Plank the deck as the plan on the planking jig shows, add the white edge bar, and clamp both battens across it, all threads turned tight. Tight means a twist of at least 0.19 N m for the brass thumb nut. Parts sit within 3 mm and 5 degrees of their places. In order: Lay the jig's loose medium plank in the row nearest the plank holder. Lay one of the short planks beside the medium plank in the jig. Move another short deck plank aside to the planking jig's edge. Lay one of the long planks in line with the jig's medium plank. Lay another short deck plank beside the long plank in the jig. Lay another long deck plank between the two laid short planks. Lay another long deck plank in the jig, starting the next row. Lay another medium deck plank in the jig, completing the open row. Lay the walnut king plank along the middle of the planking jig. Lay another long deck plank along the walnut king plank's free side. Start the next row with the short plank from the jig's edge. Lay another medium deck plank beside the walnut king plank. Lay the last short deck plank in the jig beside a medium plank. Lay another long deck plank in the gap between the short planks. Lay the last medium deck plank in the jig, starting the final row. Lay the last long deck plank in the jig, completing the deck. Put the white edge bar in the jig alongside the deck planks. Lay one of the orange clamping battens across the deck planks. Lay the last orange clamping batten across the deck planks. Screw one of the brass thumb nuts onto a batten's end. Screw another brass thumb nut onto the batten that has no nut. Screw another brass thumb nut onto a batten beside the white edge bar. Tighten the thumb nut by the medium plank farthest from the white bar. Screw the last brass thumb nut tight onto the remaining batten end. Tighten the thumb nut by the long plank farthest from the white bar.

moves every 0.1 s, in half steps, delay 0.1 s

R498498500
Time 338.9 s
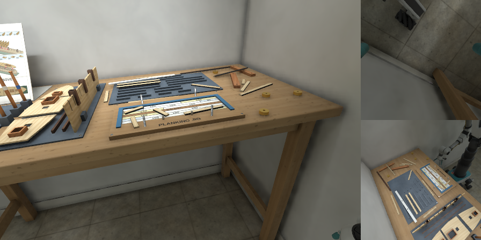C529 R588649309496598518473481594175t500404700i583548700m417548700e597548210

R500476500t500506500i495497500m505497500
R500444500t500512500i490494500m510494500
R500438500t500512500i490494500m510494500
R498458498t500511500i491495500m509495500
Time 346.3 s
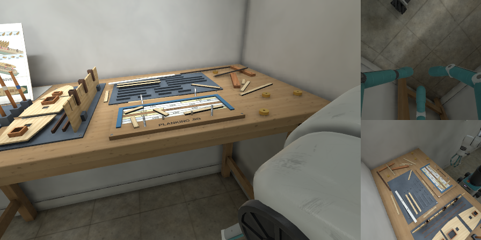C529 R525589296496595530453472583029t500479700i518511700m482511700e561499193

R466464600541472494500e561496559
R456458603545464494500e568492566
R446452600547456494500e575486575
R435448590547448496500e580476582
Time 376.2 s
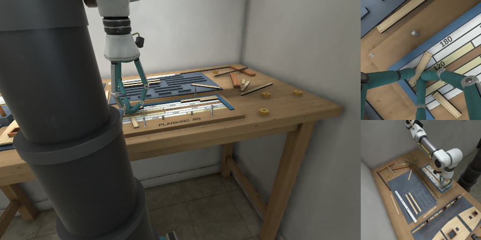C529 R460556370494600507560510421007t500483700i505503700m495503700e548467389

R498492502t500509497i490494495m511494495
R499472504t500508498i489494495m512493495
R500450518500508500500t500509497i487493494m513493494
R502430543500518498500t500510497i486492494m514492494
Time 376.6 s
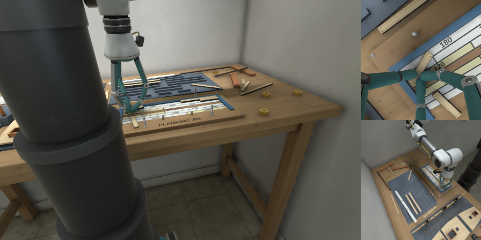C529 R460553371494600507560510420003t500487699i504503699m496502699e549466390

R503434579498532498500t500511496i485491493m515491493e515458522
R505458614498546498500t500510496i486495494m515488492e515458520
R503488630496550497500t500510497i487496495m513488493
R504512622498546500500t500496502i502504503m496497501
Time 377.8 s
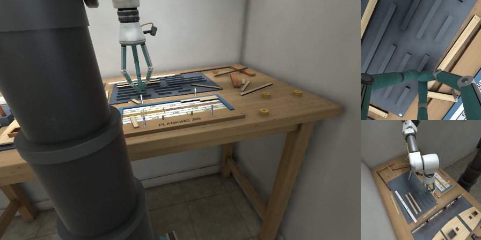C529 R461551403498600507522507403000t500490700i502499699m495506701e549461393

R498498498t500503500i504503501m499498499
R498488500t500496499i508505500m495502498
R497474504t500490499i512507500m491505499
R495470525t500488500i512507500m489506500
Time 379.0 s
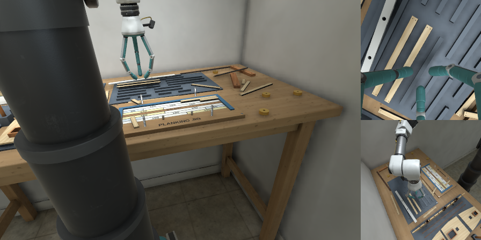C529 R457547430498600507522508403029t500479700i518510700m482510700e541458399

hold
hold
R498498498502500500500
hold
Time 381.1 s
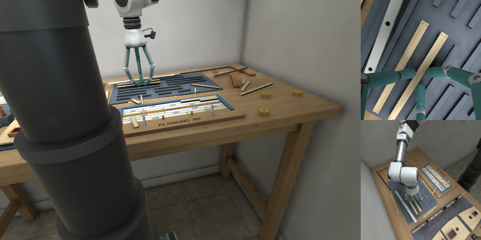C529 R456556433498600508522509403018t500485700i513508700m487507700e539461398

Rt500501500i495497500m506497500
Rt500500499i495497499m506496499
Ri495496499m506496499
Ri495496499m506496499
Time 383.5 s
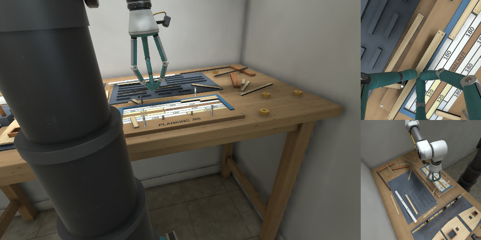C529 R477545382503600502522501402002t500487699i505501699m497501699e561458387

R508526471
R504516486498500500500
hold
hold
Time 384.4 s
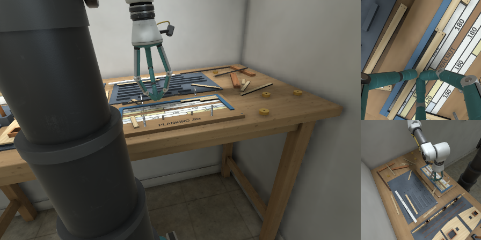C529 R478552378503600502522501402002t500487699i505501699m497501699e562460385

R494514497502500500500
R492506497
R496504497499500504500
R498504500499500508500
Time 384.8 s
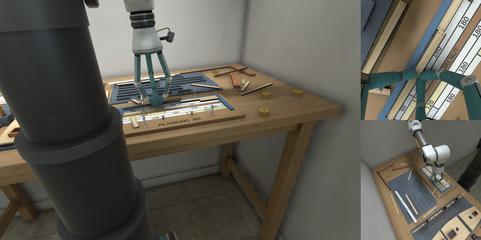C529 R477554378503600503521502402002t500487699i505501699m497501699e561461385

R502504502
R499502504
hold
hold
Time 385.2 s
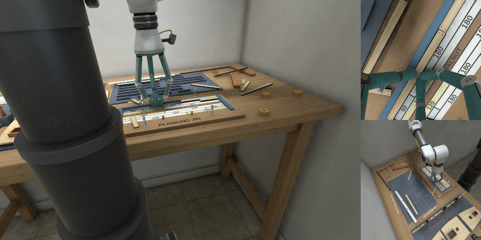C529 R477555379500600502521502402002t500487699i505502699m497502699e563460384

hold
Rt500512496i486493494m515492493
R498498500t500504498i497499497m503498497
R498496500t500495500i509506500m490506500
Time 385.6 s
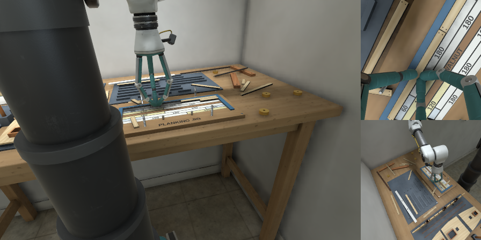C529 R477555379500600502521502402003t500487699i505502699m497503699e563460384

R498494498t500492501i513508501m485508501
R497482494500504500500t500491502m486507502
R494468487500512500500t500496501m493504501
R486454472500540500500m498501500e500498502
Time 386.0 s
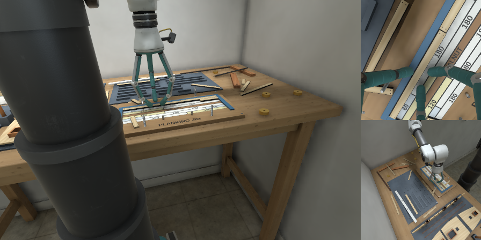C529 R477553378500600502519502402029t500479700i518510700m482510700e563460384

R478452457498570500500
R469464445498592500500
R468482441498600500500
R466494441500602500500
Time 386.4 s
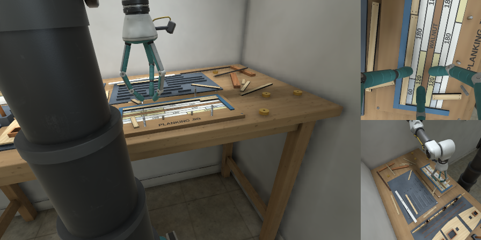C529 R473547370500600501471501404030t500479700i518510700m482511700e560466382

R466498439500604500500
R466498437500604500500e471560462
R466500435498598500500
R469508443500578500500
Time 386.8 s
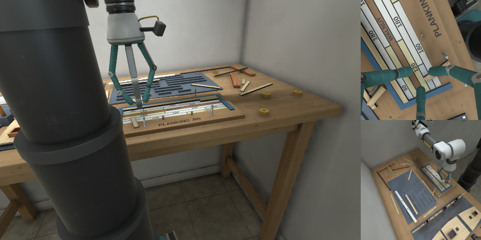C529 R467547360501600500421501439030t500479700i518510700m482511700e553477376

R475516458500554500500
R485514474500530500500
hold
hold
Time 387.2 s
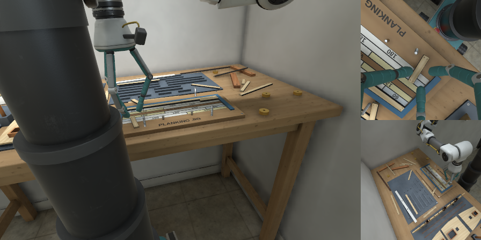C529 R464549354501600500408501461030t500479700i518510700m482511700e550483371

hold
R500508498
R500516498
R500524498
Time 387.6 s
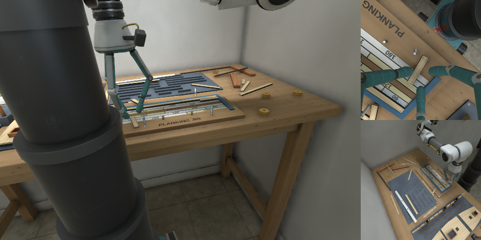C529 R464550354501600500408500461030t500479700i518510700m482511700e551483371

R498524500
R498524500
R498520498
R498514498
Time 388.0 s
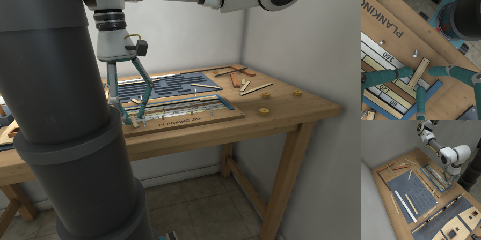C529 R464555354501600500408500461030t500479700i518510700m482511700e551484369

R498508498
R498504498
hold
hold
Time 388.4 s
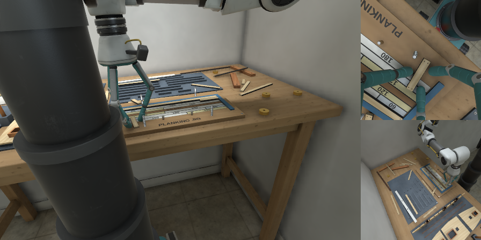C529 R464556354500600500408500461029t500479700i518510700m482510700e551484369

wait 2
Rt500506500i495497500m505498500
hold
Rt500506500i495497500m505497500
Rt500506500i495497500m505497500
Rt500501500i495497500
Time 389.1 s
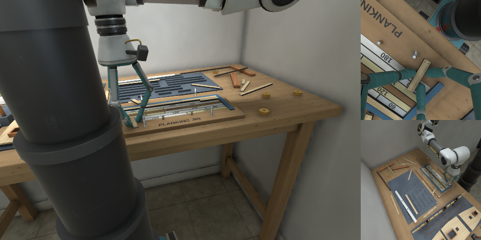C529 R464556354500600500408500461018t500485700i513508700m486508700e551484369

Ri495497500m505497500
Ri495496499m505496499
Ri495496499m505496499
Ri495496499m505496499
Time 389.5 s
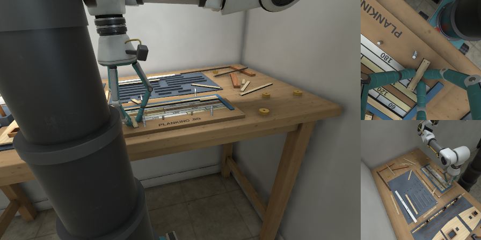C529 R464556354501600500408500461012t500484700i508506700m491506700e551484369

Ri495496500
Rm504497500
Rm504497500
Rt500507497i493495496m505496497
Rt500510497i490493495m508494496
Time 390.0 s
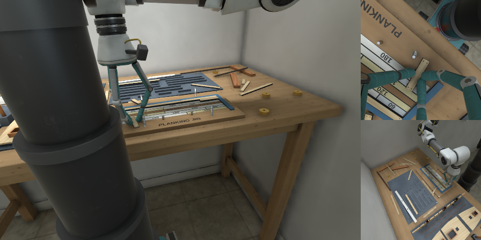C529 R464556354500600500408500461007t500484700i505504700m495504700e551484369

R500492500500498500500m508494496
R500476502500494500500t500507498i490494496m509494496
R497464508502476498500i489493495m510494495
R494458517503446496500t500509497i488492494m512493495e485474548
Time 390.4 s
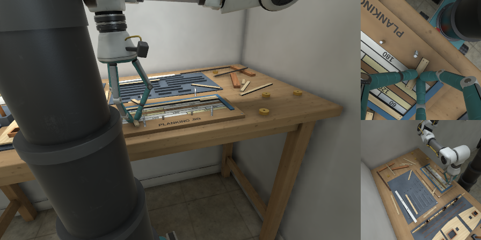C529 R464553355501600500410501456003t500487699i504503699m495503699e551483371

R491464523503420494500t500510497i487491494m513492494e479466562
R492474531503408494500t500511496i485491493m514492493e481460564
R492486531503404494500t500512496i484490492m516491493e484460556
R494492531503404494500t500513495i483489491m517490492e489460551
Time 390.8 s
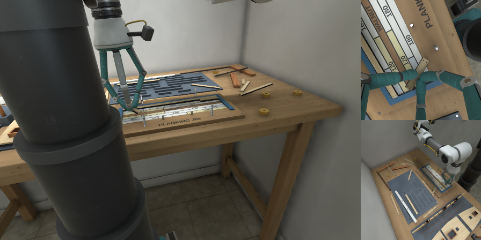C529 R463548360503600503443504418002t500488699i503503699m495503699e546477381

R494496531505404497500e492458545
R493498533505404497500e498456542
R493504533505412497500i483489492e501458536
R494512531504424499500e504464527
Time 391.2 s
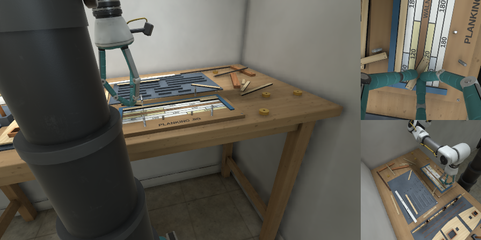C529 R462548367502600507498507400002t500488699i503503699m495503699e544470389

R495514525504446501500
R496508514502470500500
hold
hold
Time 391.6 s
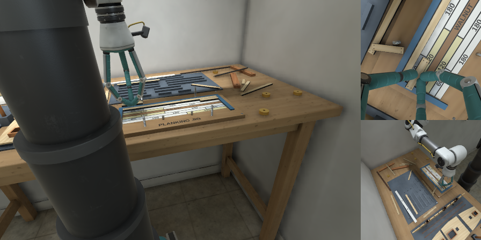C529 R461550370501600509522508403002t500488699i503503699m495503699e545467391

R498498498
hold
R498506498502500498500
R498518498503500494500
R496526497
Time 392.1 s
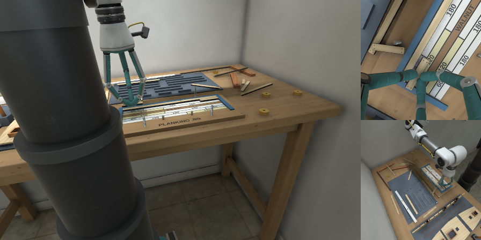C529 R461551370502600510522509403002t500488699i503503699m495503699e544468391

R498524498501500496500
R498518500500500500500
R496510497499500504500
R496506499
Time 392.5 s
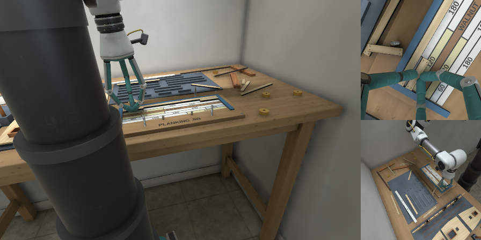C529 R461555371502600510522509403002t500488699i503503699m495503699e543470390

R495502503
hold
R497498504
hold
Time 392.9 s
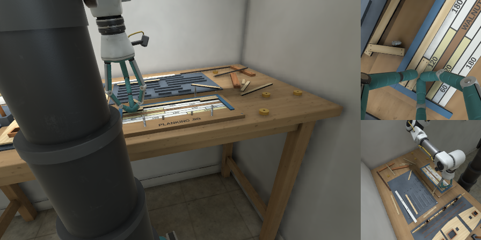C529 R460555371501600509522509403002t500488699i503503699m495503699e543469390

hold
hold
Rt500511496i486491492m514492493
R498498498t500503499i497497497m503498497
Rt500495501i510505500m491505500
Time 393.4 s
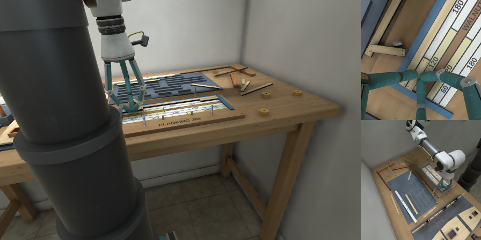C529 R460555372501600509522509403003t500488698i504503699m495503698e543469390

R498494498t500491501i514507501m487507501
R498482500t500490501
R499466506
R496452528t500499500i502501500
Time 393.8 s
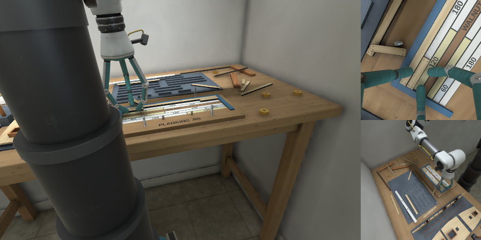C529 R460553372501600509522509403029t500478699i517510700m483510699e543468391

R494448556498500502500t500501500
R491460594496500501500
R489478622494500501500e515452524
R489492638494500501500e507456525
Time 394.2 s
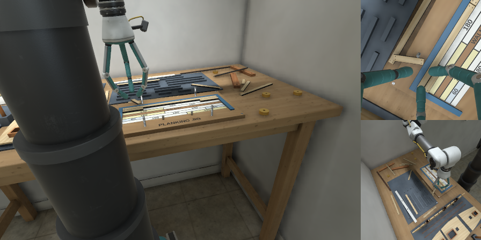C529 R459546386501600507522507403029t500479699i518511700m483510699e545462395

R488496644494500501500
R488498644
R488496644496500501500
R487498642496500501500
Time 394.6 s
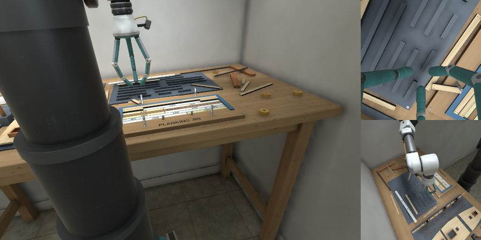C529 R457546412500600503522503403029t500479699i518511700m483510699e543457399

R489498638496500501500
R489498622
R492498604498500500500
R492506574
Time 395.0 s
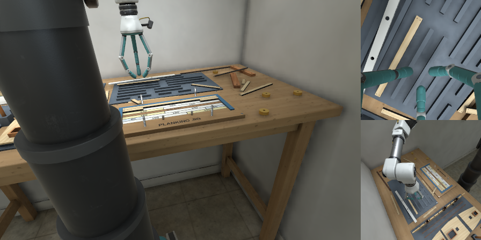C529 R455546434500600500522500402029t500479699i518510700m483510699e536455403

R496514548
R497514522
R499506508
hold
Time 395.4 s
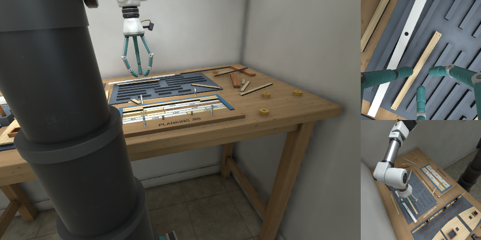C529 R455548441500600500522500402029t500479699i518510700m483510699e533455404

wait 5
R499496496
hold
hold
hold
R498508498
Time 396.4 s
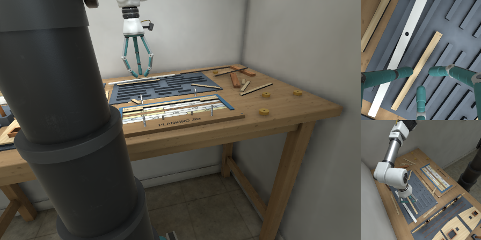C529 R455548441500600500522500402029t500479699i518510700m483510699e533455404

R498516498
R499524496500500502500
R499524496
R499522496
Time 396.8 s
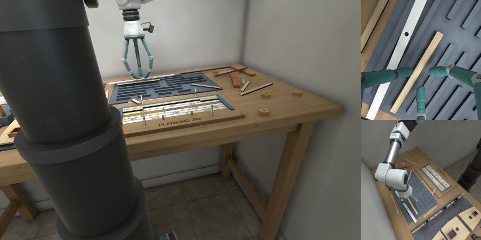C529 R455551441500600500522500402029t500479699i518510700m483510699e533457403

R499520496
R498514498
R498508498
R498502498
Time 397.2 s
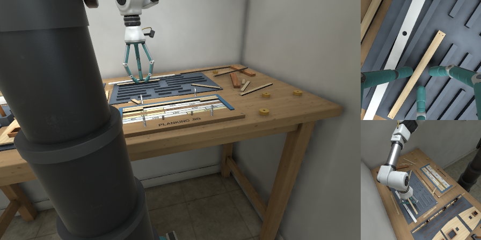C529 R454555440499600500522500402029t500479699i518510700m483510699e532458402

hold
hold
hold
Rt500505500i495497500m504498500
hold
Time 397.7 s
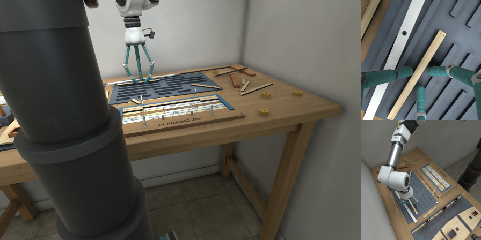C529 R454556440499600500522500402026t500480699i517510700m483510699e532458402

Rt500505500i495497500m504497500
Rt500505500i495497500m504497500
Rt500505500i495497500m504498500
Rt500499500i495497500m504498500
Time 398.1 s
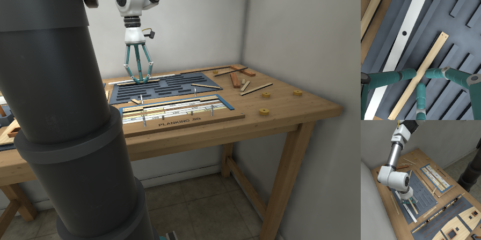C529 R454555440499600500522500402014t500486700i510507700m489507700e532458402

Rt500499500i495496500m504497500
Ri495496499m504497500
Ri494496499m504497500
Rm505497500
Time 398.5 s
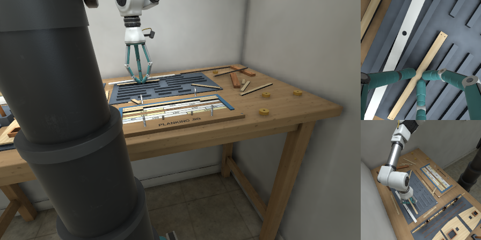C529 R454555440499600500522500402008t500484700i505505700m493505700e532458402

Rm505497500
Rt500505498i495496497m505497497
Rt500509497i491493495m509494495
Rt500509497i490493495
R501490496t500508498i490494496m510495496
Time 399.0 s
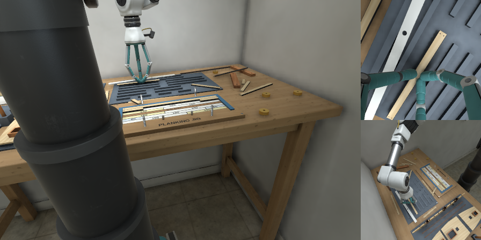C529 R454555440499600500522500402003t500487699i504503699m495503699e532458402

R503474494t500509498i488493495m511494495
R511450481502500500500t500510497i487492494m513493494
R522432459t500511496i486491493m514492493
R540436427502500500500t500512496i484490493m515491493
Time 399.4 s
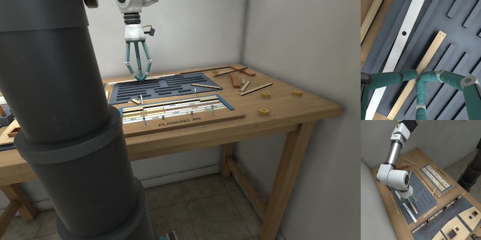C529 R456550439499600501522501402003t500487699i504503699m495503699e537455402

R558460397502500502500t500513495i483489492m517490492
R572482375504500503500
R579494365504500503500
R579496361504500503500
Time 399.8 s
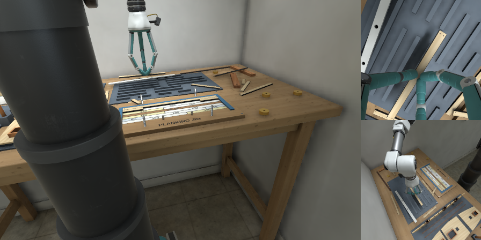C529 R466544422498600503522504403002t500488699i503503699m495503699e554452395

R579498363504500503500e599472439
R577498363504500503500e595466438
R577498365504500503500
R572502373502500502500
